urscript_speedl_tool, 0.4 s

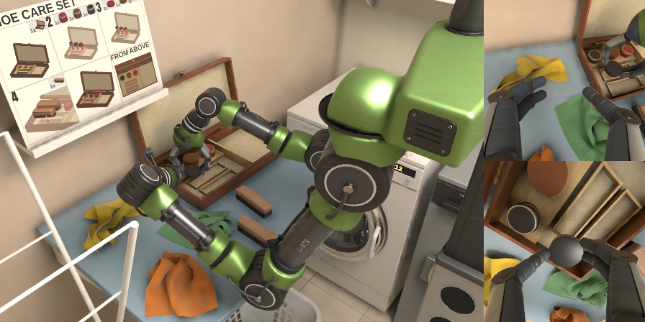R -157 850 1138, 1 100 -1, 100 -1 2, 45, tips 0 -30 145, 12 31 146, -12 33 146. L -237 775 961, -34 67 66, 88 -3 48, 55, tips 0 37 145, 12 -36 147, -12 -35 146. Base. Camera 1815, 0 59 81, 100 1 0

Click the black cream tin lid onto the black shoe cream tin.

speedl(in_tool([0.079, -0.104, 0.020, 0.00, 0.00, 0.00]), a=5) # right
rq_move(194) # right
set_thumb([0.000, 0.000, 0.000]) # right
set_index([0.000, 0.000, 0.000]) # right
set_middle([0.000, 0.000, 0.000]) # right
speedl(in_tool([0.000, 0.000, 0.000, 0.00, 0.00, 0.00]), a=5) # left
rq_move(144) # left
set_thumb([0.000, 0.000, 0.000]) # left
set_index([0.000, 0.000, 0.000]) # left
set_middle([0.000, 0.000, 0.000]) # left
set_base([0.000, 0.000, 0.000])
